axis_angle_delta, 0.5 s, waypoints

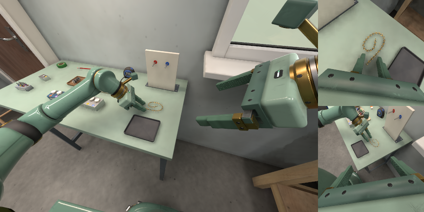R 395 -79 1066, 38 56 -73, 89 -44 13, 110. L 535 153 856, 22 -57 -79, -93 -37 0, 34. Camera 205 14 1237, 67 12 -74, 18 -98 0

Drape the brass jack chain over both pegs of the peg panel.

right position: 0.0 0.0 0.0
left position: 0.1 0.0 0.0; gripper: 0.0
